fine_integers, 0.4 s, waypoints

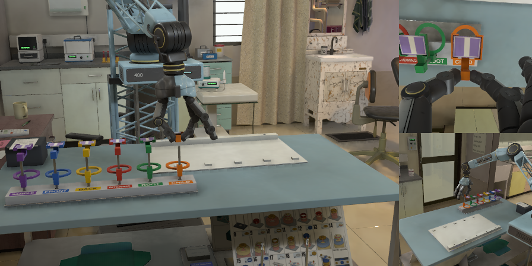R 868 -49 171, 0 4 -100, 11 99 4, 9, tips 0 -18 175, 30 96 176, 0 15 177, -30 98 175. Base. Camera 2091 -331 524, -93 26 -27, 27 96 -1
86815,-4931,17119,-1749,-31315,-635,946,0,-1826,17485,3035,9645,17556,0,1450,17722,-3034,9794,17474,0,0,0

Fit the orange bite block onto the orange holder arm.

86951,-4893,16912,-1724,-30210,-979,0,0,-73,16718,3034,9502,17614,0,-1491,16222,-3034,9432,17581,-3,0,-3
